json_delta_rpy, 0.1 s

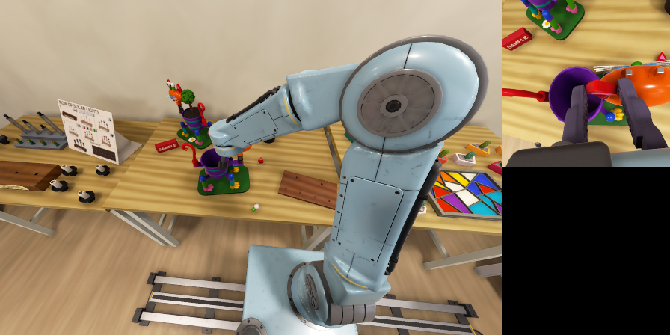R 471 335 291, 71 29 -64, 30 -95 -9, 30. Base. Camera 16 192 694, 63 6 -78, 10 -100 0

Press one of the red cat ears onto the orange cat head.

{"arm": {"grip": 0.28}}
